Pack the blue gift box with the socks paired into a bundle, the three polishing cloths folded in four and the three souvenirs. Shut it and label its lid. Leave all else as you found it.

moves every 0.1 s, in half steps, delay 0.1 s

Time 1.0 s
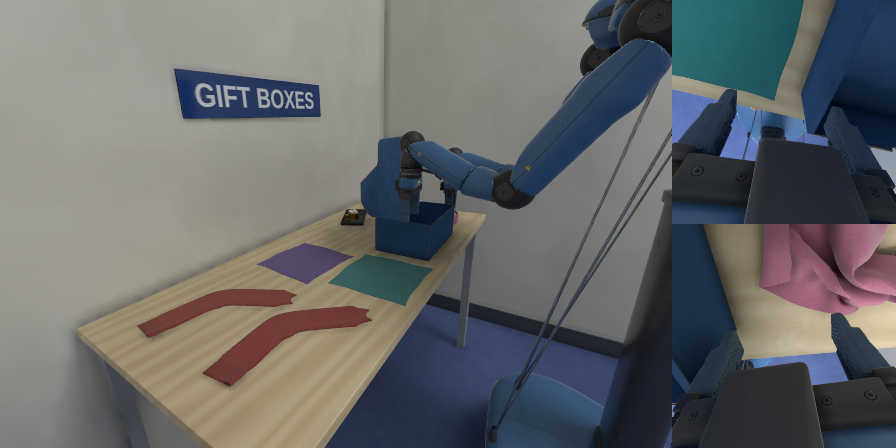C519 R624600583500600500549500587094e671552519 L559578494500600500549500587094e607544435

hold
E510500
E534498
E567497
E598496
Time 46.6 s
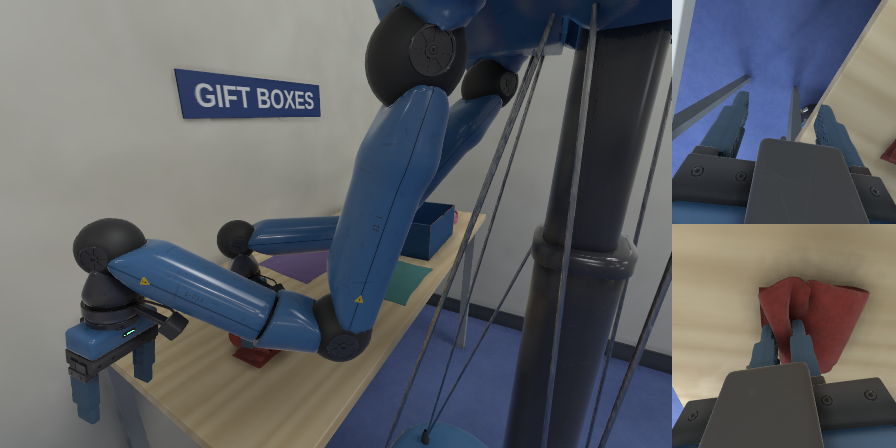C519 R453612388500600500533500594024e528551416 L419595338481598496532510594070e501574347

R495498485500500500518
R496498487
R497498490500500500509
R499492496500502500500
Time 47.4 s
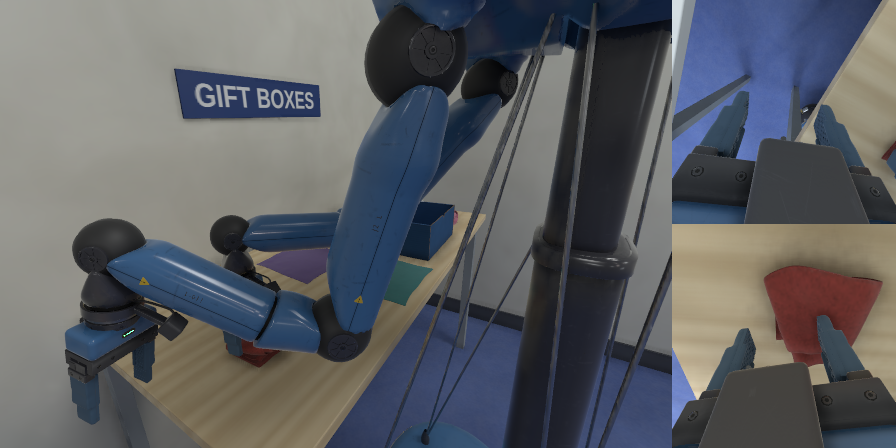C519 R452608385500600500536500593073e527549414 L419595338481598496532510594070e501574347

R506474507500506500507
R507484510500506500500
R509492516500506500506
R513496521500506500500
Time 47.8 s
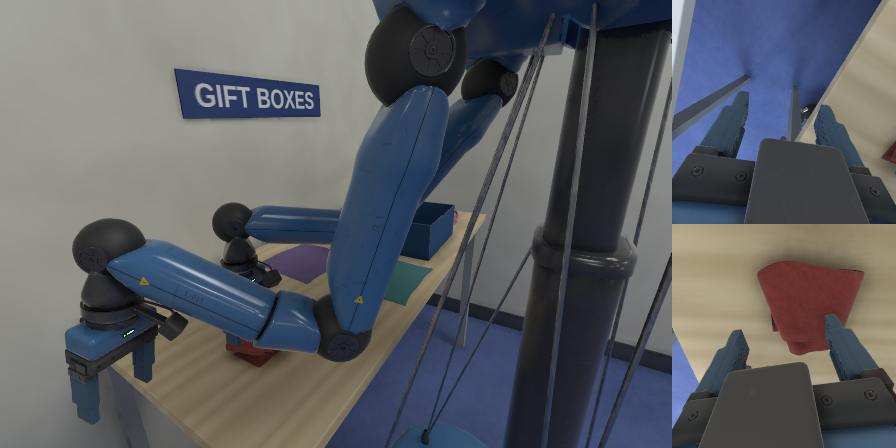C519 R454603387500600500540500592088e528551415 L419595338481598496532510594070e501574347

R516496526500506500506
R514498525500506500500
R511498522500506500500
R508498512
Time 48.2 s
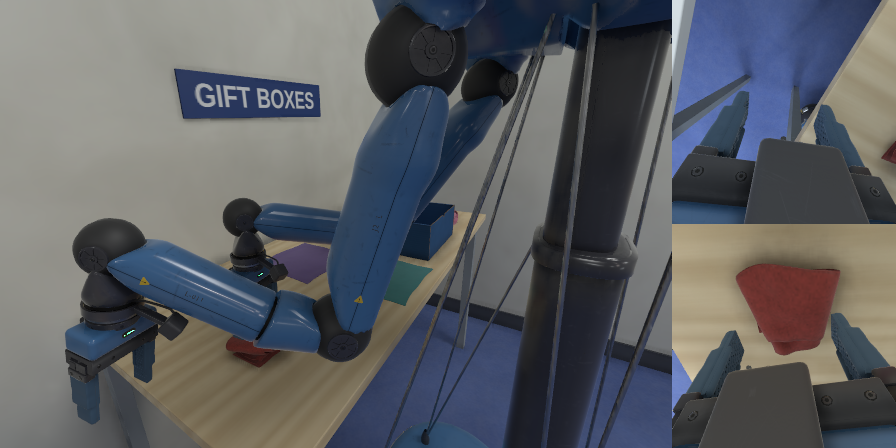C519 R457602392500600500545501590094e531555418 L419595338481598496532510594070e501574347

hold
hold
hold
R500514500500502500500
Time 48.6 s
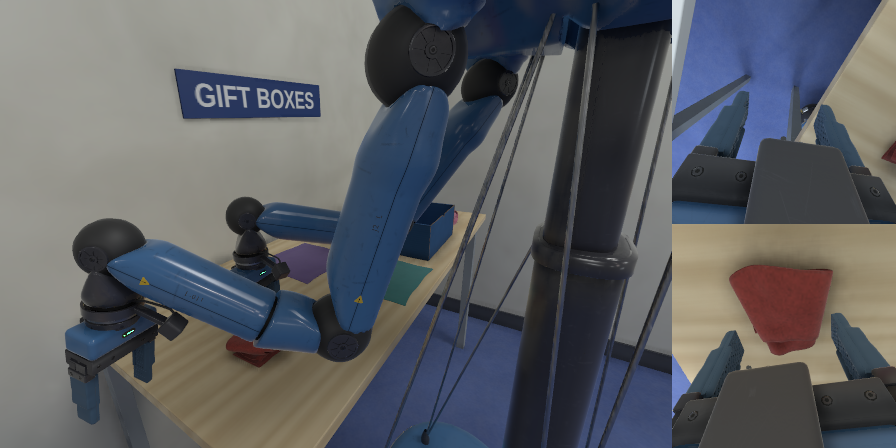C519 R457602393500600500545500589094e532556419 L419595338481598496532510594070e501574347

R501530502
R499538504500502500500
R499540504500504500500
R501536504
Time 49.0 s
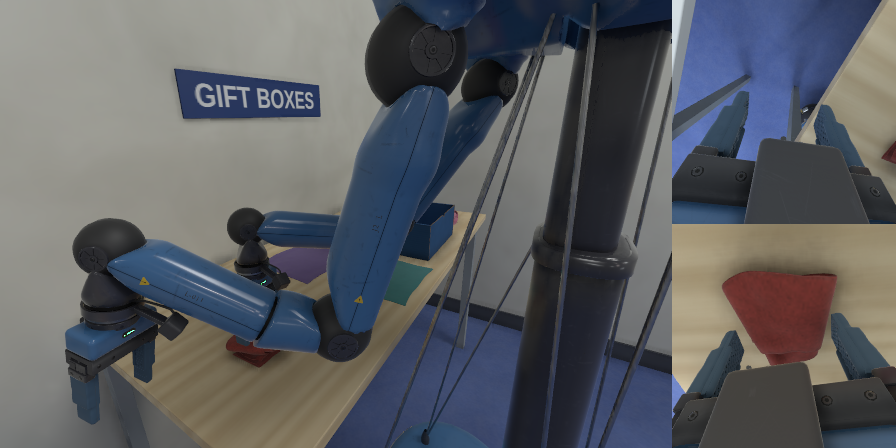C519 R457609393500600500547500588094e532556419 L419595338481598496532510594070e501574347

R501532502500502500500
R500526500
R500520500
R500518500
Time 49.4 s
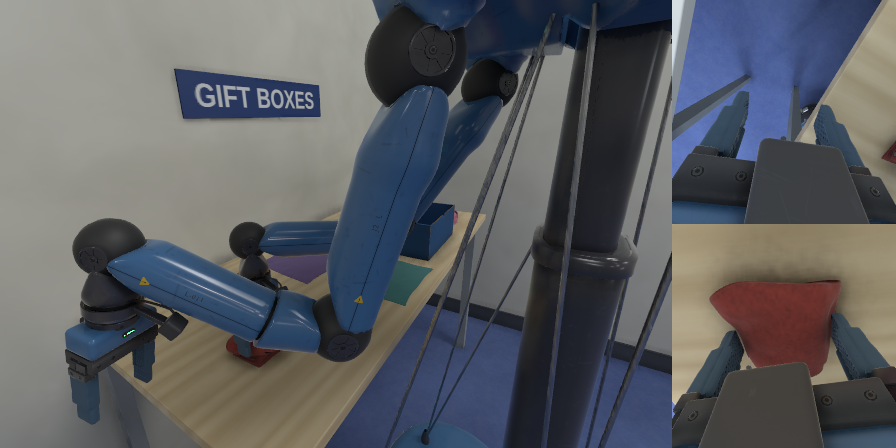C519 R457616394500600500548500588094e533556420 L419595338481598496532510594070e501574347

R500516500
R500512500
R500510500
R500508500
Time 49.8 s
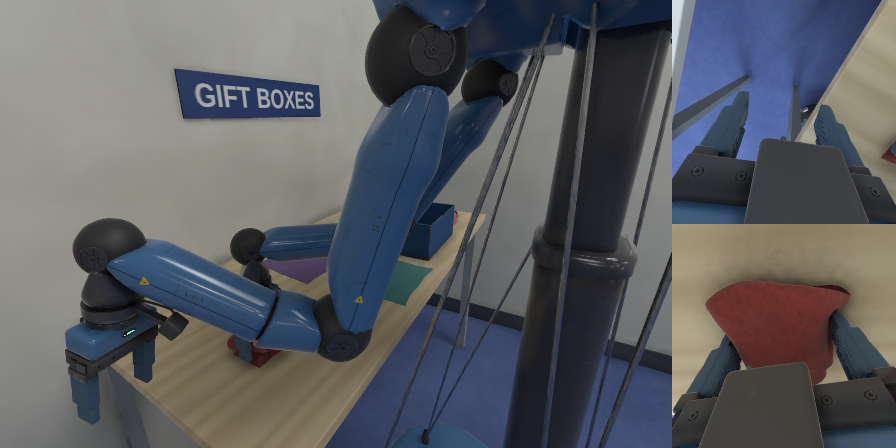C519 R457619394500600500548500588094e533556419 L419595338481598496532510594070e501574347

hold
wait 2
R502506499498500501497
R502504499498500501509
hold
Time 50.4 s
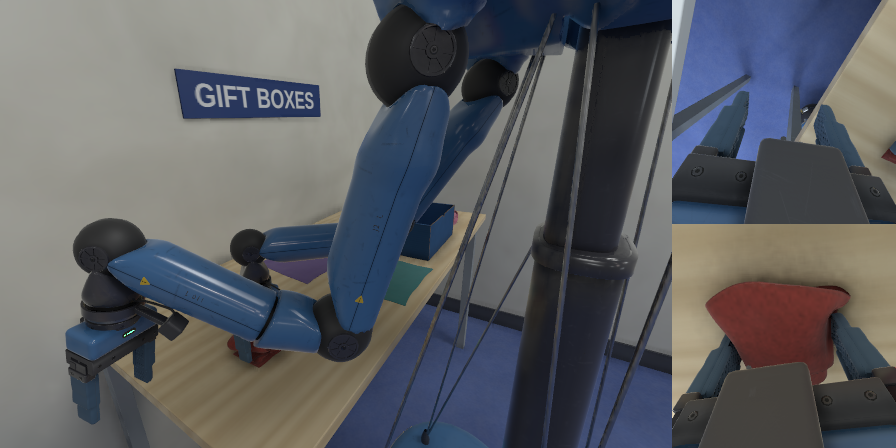C519 R457619394500600500548500588094e533556419 L419595338481598496532510594070e501574347

hold
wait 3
R499506498500500500497
R499506498500500500496
R500504500498500501509
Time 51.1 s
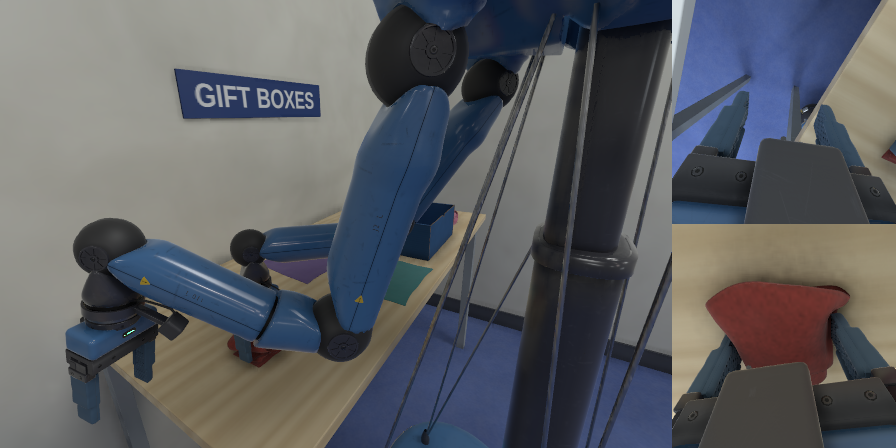C519 R457619394500600501548499588093e532556419 L419595338481598496532510594070e501574347

hold
hold
R501506498498500501497
R501504498498500501497
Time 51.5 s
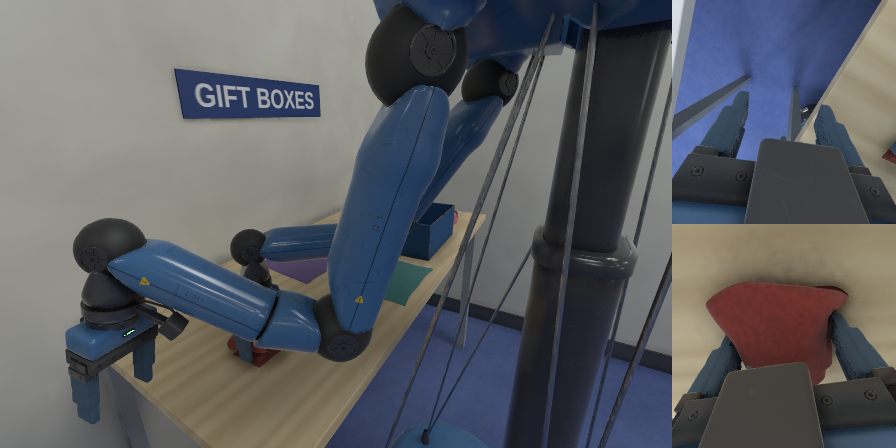C519 R457619394500600501548500587092e533556419 L419595338481598496532510594070e501574347

R502504499
hold
R500504500498500499497
R500504500499500498497
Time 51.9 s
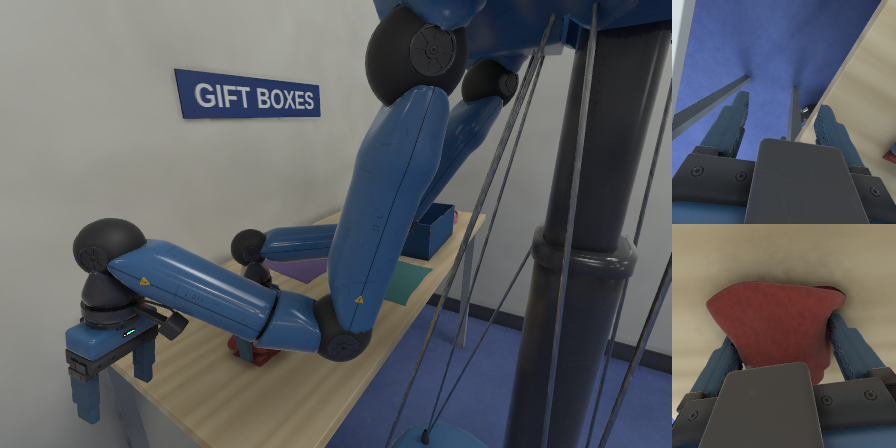C519 R457619394500600500548500588089e533556419 L419595338481598496532510594070e501574347

R500504500500500500500
R500504500498500501497
hold
hold
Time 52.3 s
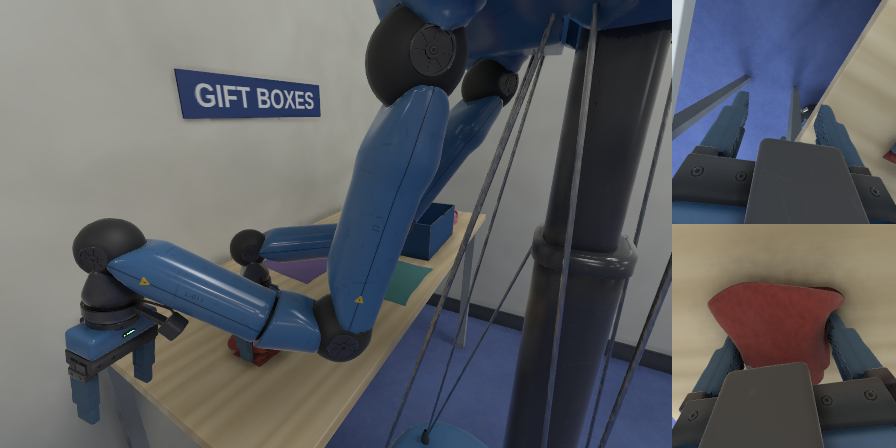C519 R457619394500600500548500587086e532556419 L419595338481598496532510594070e501574347

R502504499500500500509
hold
R500504500498500501497
hold
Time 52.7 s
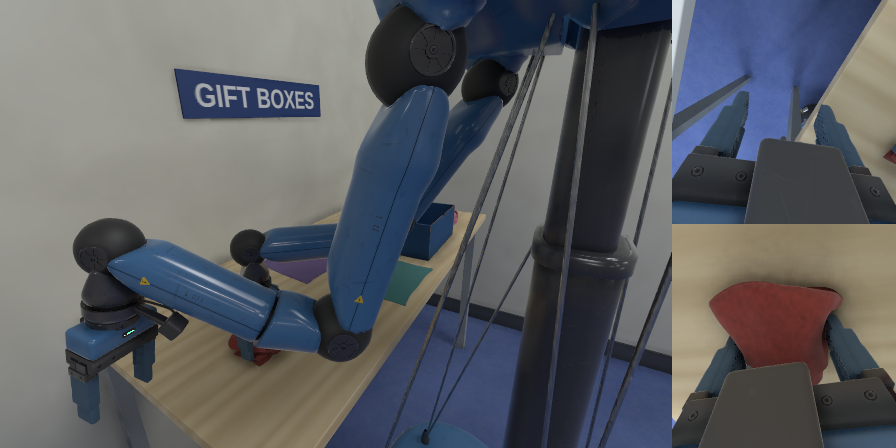C519 R457619394500600501548499587082e532556419 L419595338481598496532510594070e501574347

R502504499500500500497
hold
hold
R500504500498500501497
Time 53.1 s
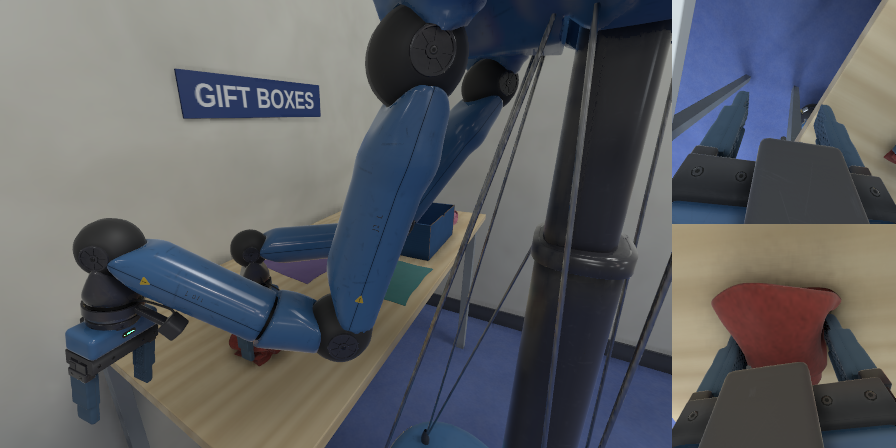C519 R457619394500600501548499587080e533556419 L419595338481598496532510594070e501574347

hold
R500504500500500500497
hold
R502504499499500498497
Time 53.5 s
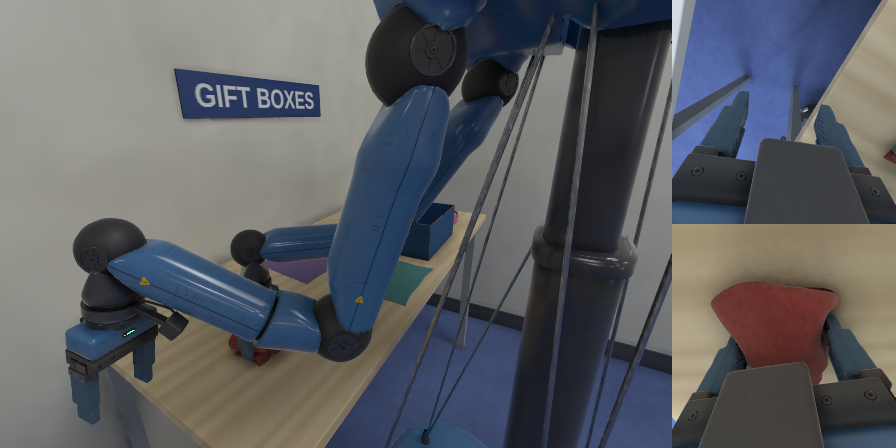C519 R457619394500600500548500587080e533556419 L419595338481598496532510594070e501574347

R502504501498500499497
hold
R500502500500500500500
hold
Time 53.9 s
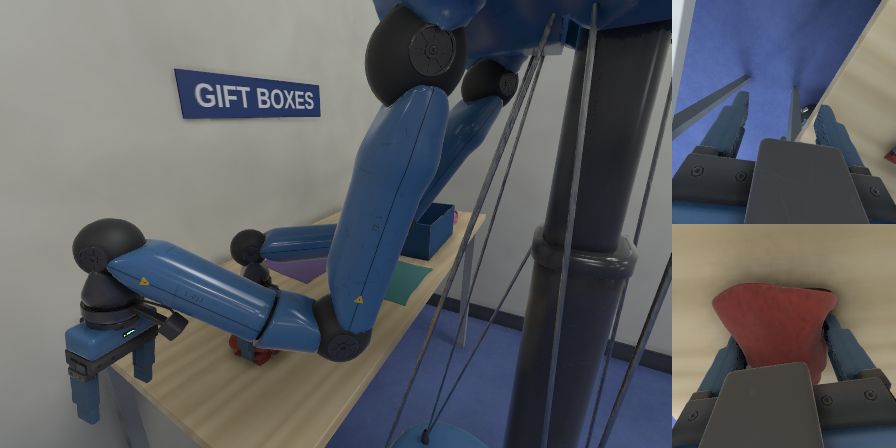C519 R457619394500600500548500587075e533556419 L419595338481598496532510594070e501574347

R502504499500500500497
hold
R500502500500500500497
hold
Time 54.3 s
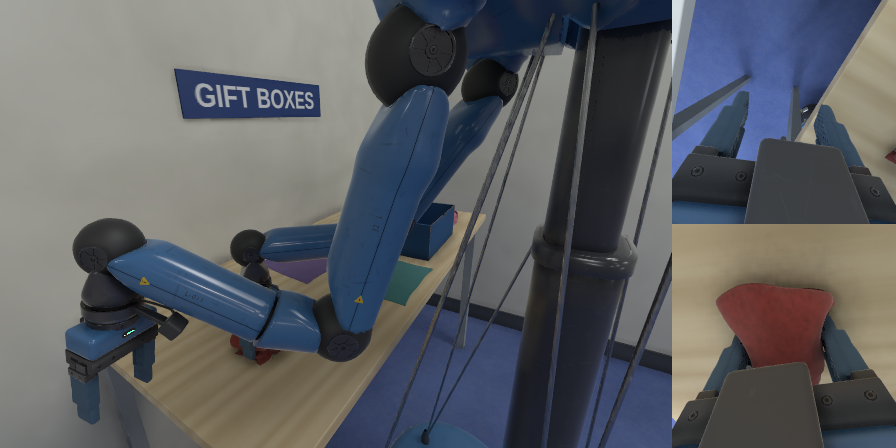C519 R457619394500600500548500587068e533556419 L419595338481598496532510594070e501574347

R502504499500500500497
hold
R500502500500500500497
hold
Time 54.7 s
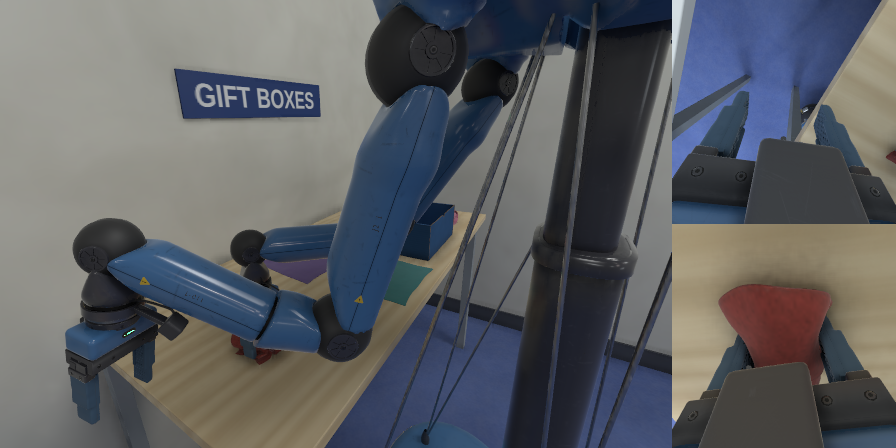C519 R457619394500600501548500587063e533556419 L419595338481598496532510594070e501574347

R502504499498500501497
hold
R501502502499500498497
hold
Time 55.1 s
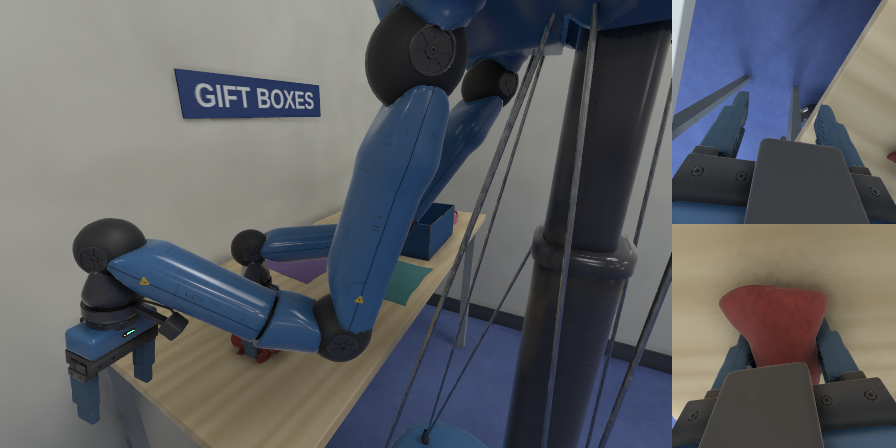C519 R457619394500600500548500587058e533556419 L419595338481598496532510594070e501574347

R500504500500500500497
hold
R502502499500500500497
hold
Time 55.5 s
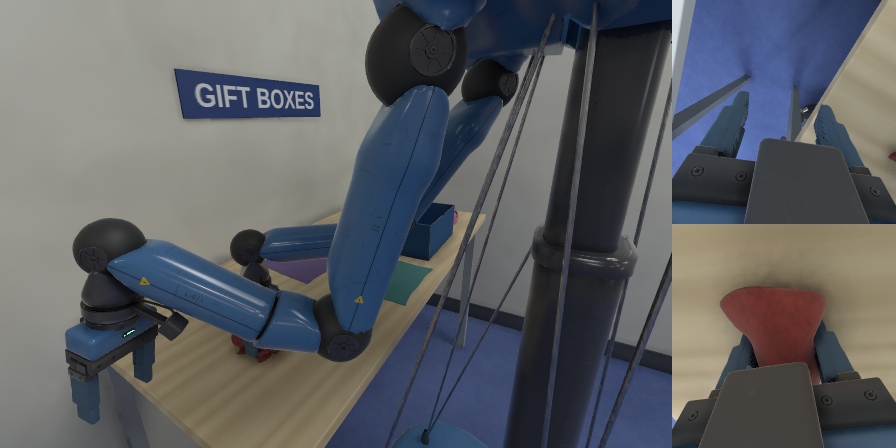C519 R457619394500600500548500587052e533556419 L419595338481598496532510594070e501574347

R502504499500500500497
hold
R502504499500500500497
hold
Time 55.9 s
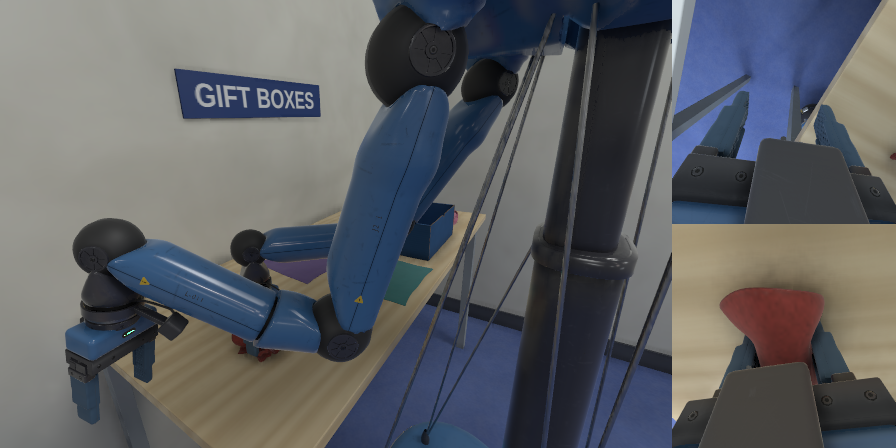C519 R457619394500600500548500587050e533556419 L419595338481598496532510594070e501574347

R500504500500500500497
hold
R501502502499500498497
R502500501
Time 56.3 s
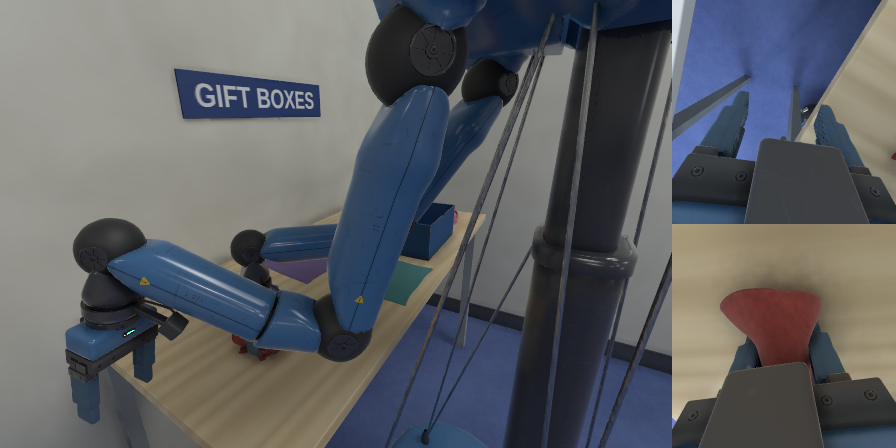C519 R457619394500600500548500587043e533556419 L419595338481598496532510594070e501574347

R502500499500500500497
R500500500
R500500500500500500497
hold
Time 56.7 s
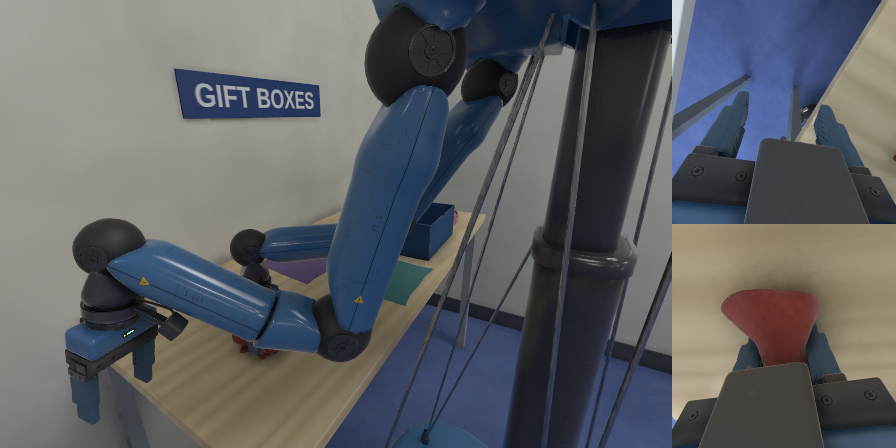C519 R457619394500600500548500587040e533556419 L419595338481598496532510594070e501574347

R500500500498500501497
hold
R500500500500500500497
hold
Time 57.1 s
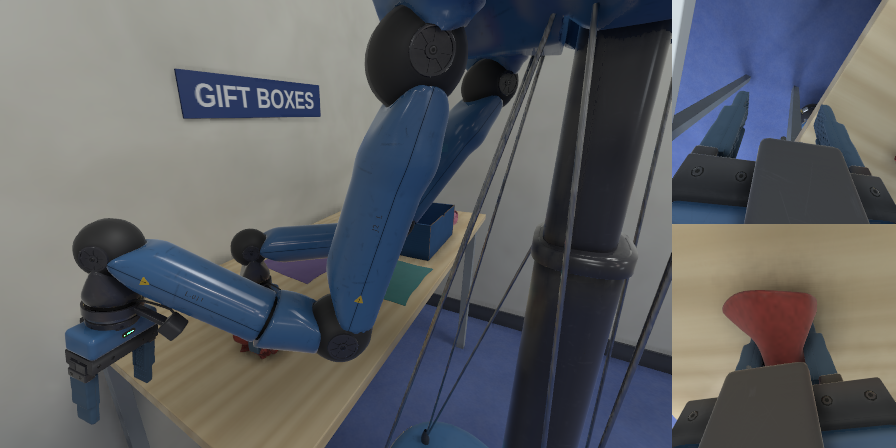C519 R457619394500600500548500587034e533556420 L419595338481598496532510594070e501574347

R502500499500500500497
hold
R500502500500500500497
hold
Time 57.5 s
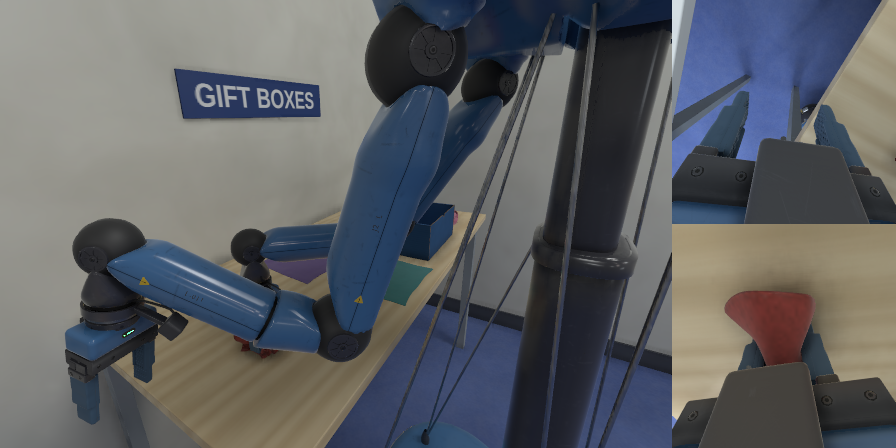C519 R457619394500600500549500587031e533556420 L419595338481598496532510594070e501574347

R500500500500500500497
hold
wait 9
R502480501 L507500510500504500500
R505460503 L515500523502506501500
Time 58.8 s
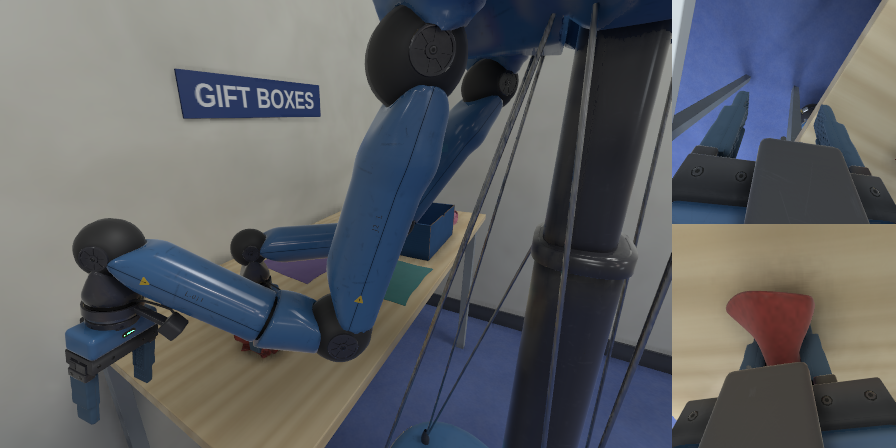C519 R457619394500600500548500587030e533556419 L419595338481598496532510594070e501574347

R507448504500500500497 L521500529501508502500
R507444504 L524500532501508502500
R508448506 L525500534501508502500
R511454507 L523502537501508502500
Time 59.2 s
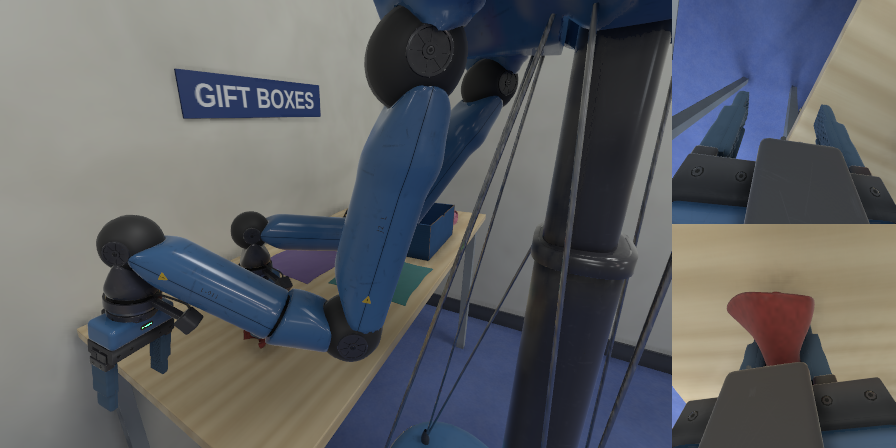C519 R458608394500600500548500587029e534557420 L423595344480598498537510592070e505575349

R519460513499502502500 L523502537501508502500
R525466522499502504500 L526502538502508501500
R537470535497502511500 L528502540502508501500
R549472546496504516500 L528500540502508499500
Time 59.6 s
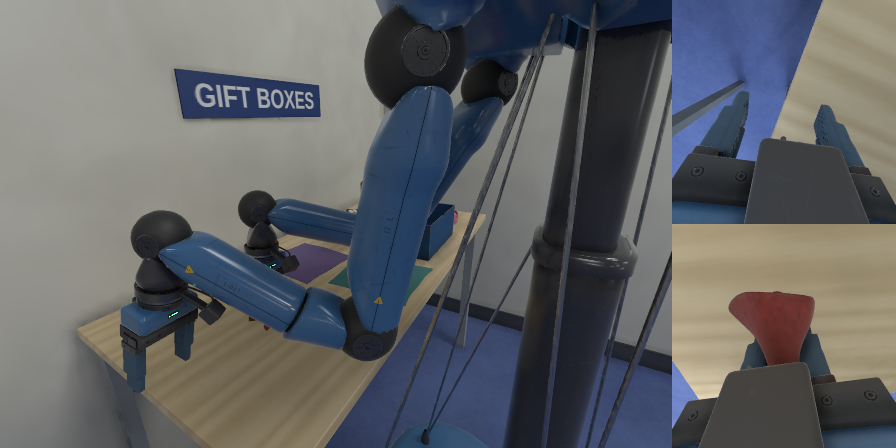C519 R462600397498600500549501587029e537560422 L428595351478598499542510590070e512576350

R558474554497504518500 L526500538500508500500
R561474559496504520500 L525502536500508500500
R564478562497504520500 L523500535502510499500
R564480562497502518500 L522500533502510499500
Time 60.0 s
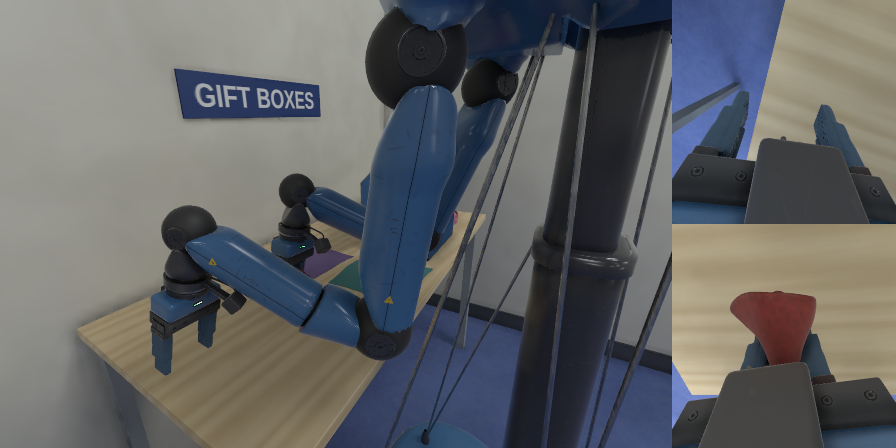C519 R472594407486599497550510586029e553570429 L434596359478597501547510588070e517577351

R561482559498502515500 L521502529502508499500
R556482554501504510500 L518502526502508499500
R545486547500504508500 L515500523502508499500
R534490536500504506500 L511500517502508501500
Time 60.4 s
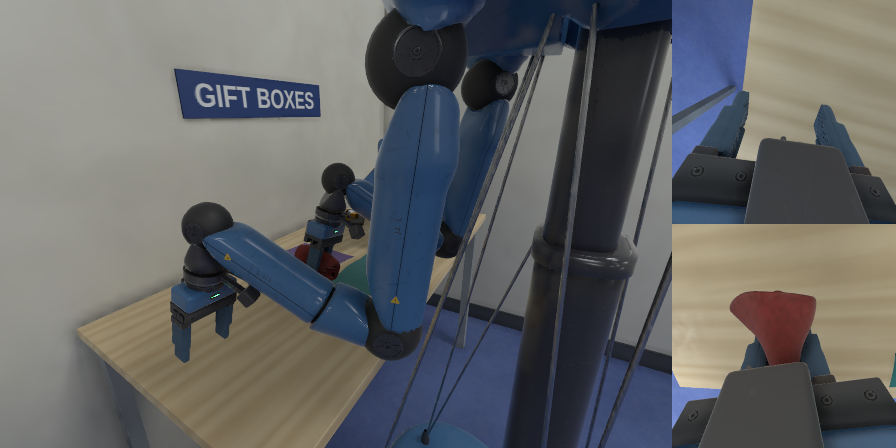C519 R488589421472596496551518584028e570575435 L439596367478598504554508584070e520577351

R518494520 L507500510
hold
R500500500
hold
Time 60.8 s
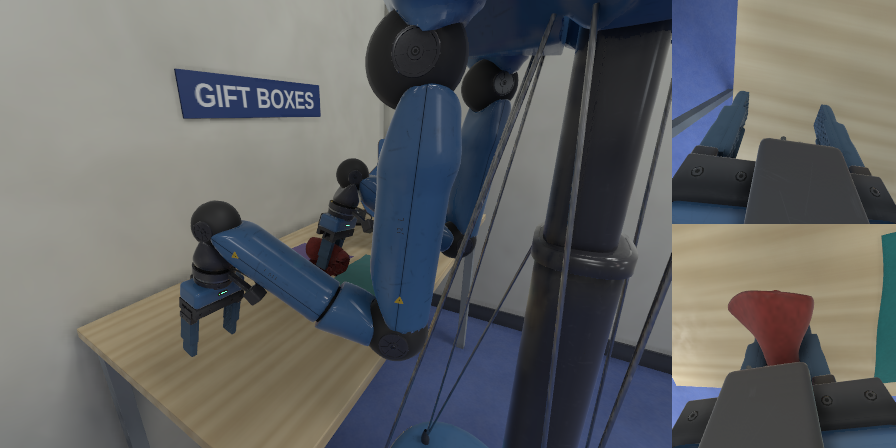C519 R493587426469595496552520583028e576576437 L441596370478597506557508582070e522577351

hold
hold
hold
B500498500
B500496500
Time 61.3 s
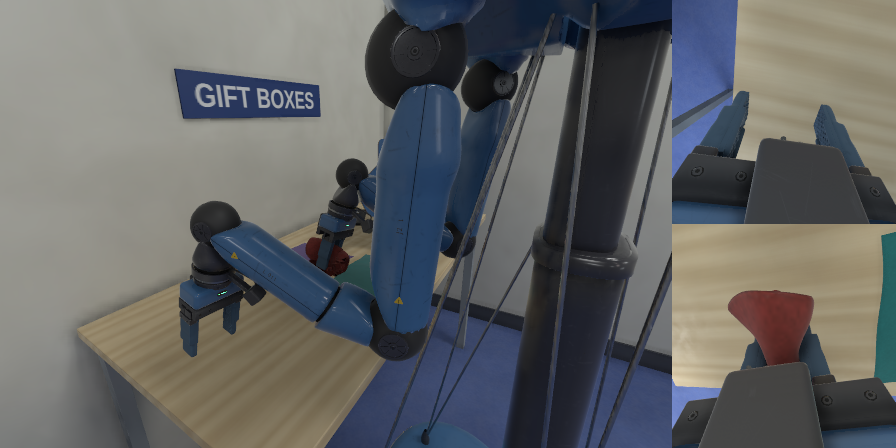C519 R493587426470595496552520583028e576576437 L441596370478597506557508582070e522577351

B500495500
B499494500
B499492500
B500491500
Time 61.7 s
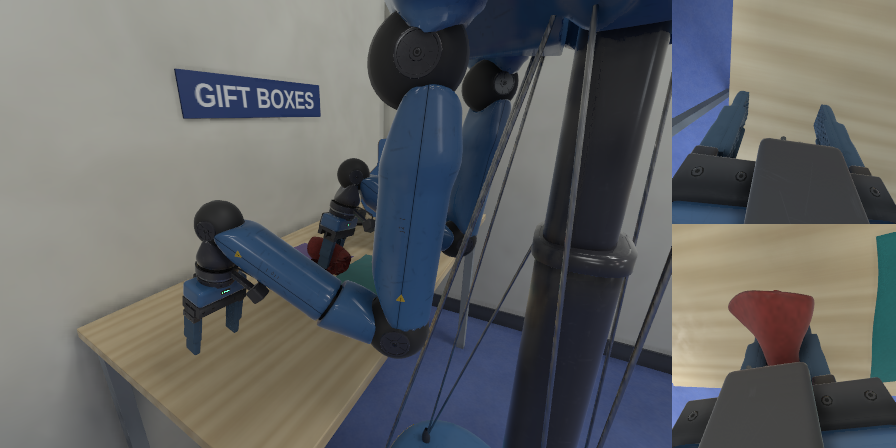C519 R494587428470595496552520583028e577576438 L442596371478597506557508582070e523577352

B500491500
B499491500
B499490500
B499490500
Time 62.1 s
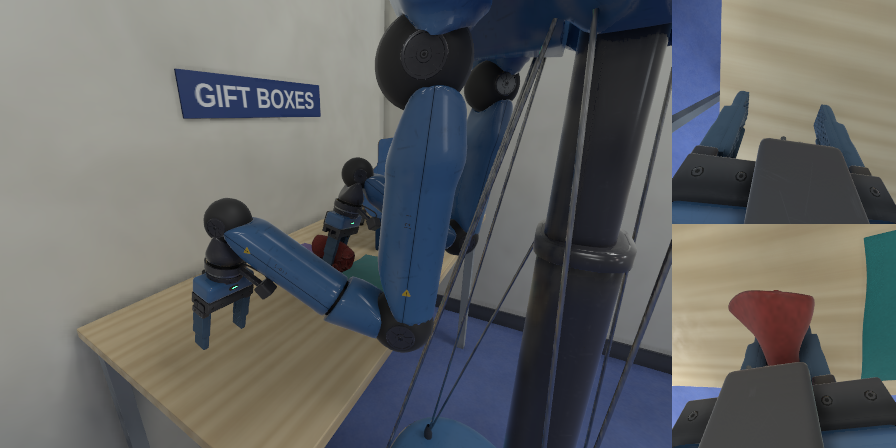C519 R496587431470595496552520583028e580576441 L444596374478597506557508582070e526577355

B499490500
B500490500
B500490500
B499491500
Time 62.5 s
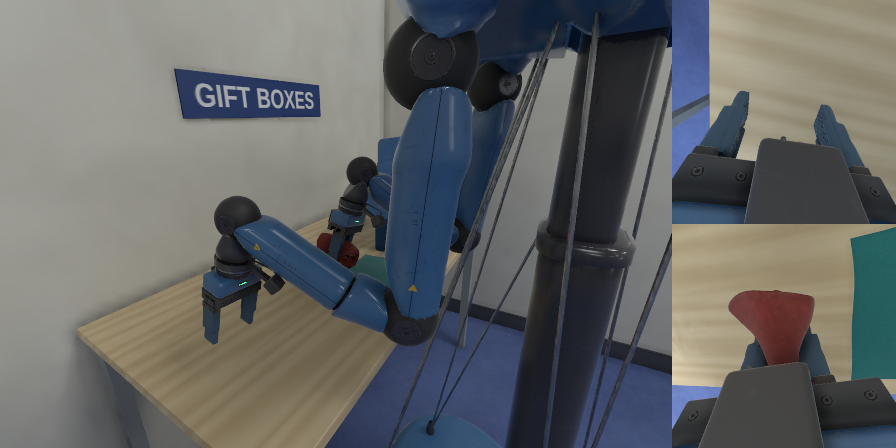C519 R499587434470595496552520583028e582576445 L447596378478597506556508582070e529577359

B499493500
B500494500
L499500498 B500495500
B500496500
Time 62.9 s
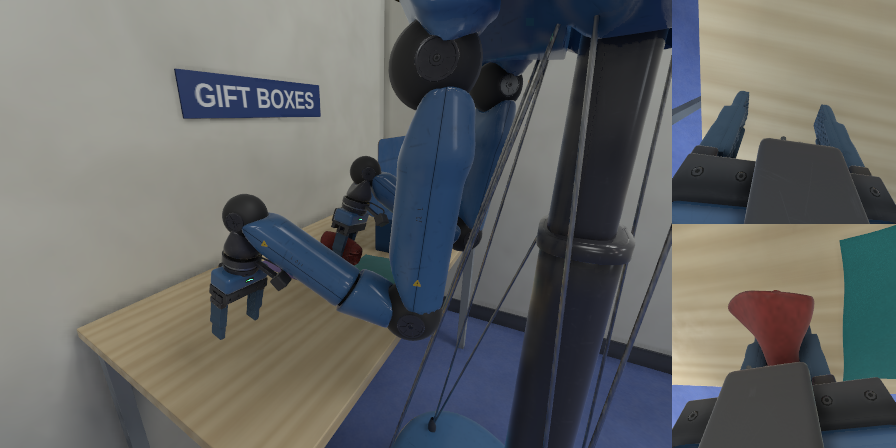C519 R501587437470595496552520583028e584576447 L449596381478597506557508582070e531577361

B500497500
hold
hold
B500498500
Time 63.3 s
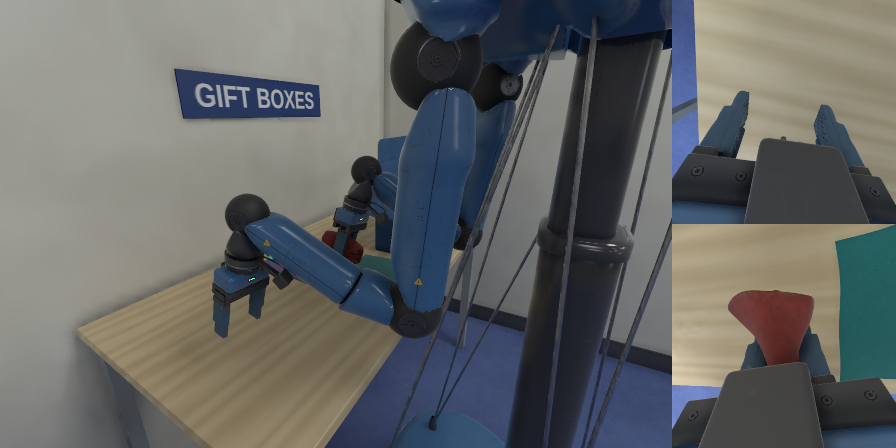C519 R502587438470595496552520583028e585576449 L450596382478597506556508582070e531577363

B499497500
B499495500
B500494500
B500493500
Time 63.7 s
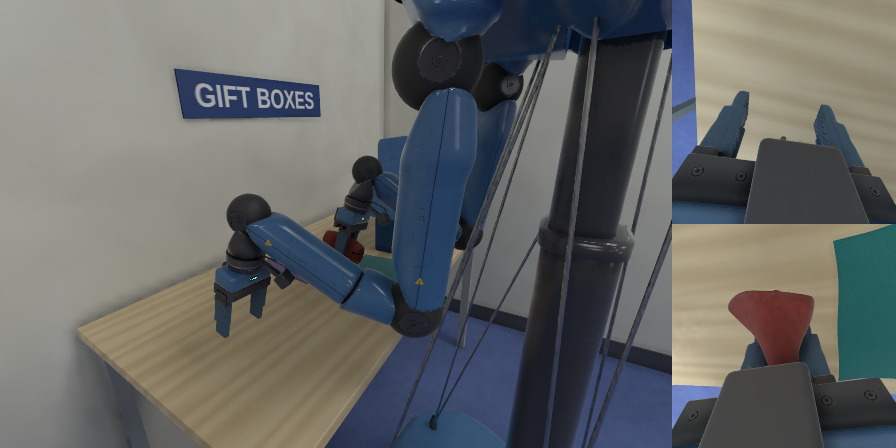C519 R503587439470595496552520583028e586576449 L451596382478597506557508582070e532577363

B499492500
B499491500
B500491500
B500490500
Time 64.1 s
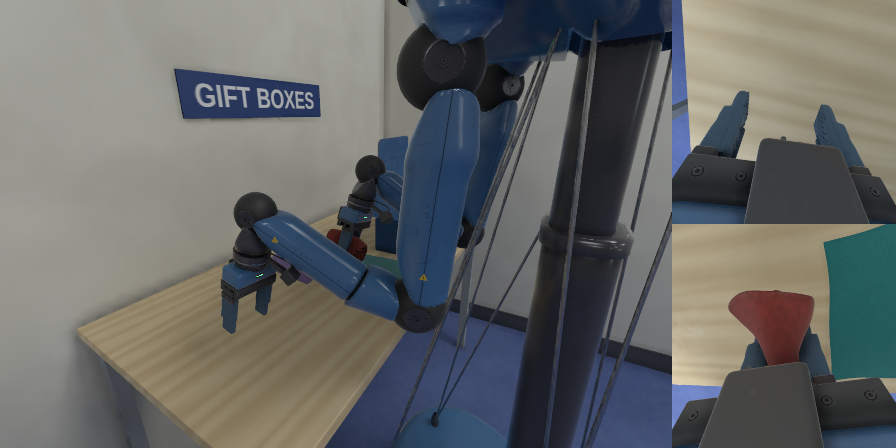C519 R505587442470595496552520583028e588576452 L453596385478597506556508582070e535577366

B499490500
B499490500
B499490500
B500490500
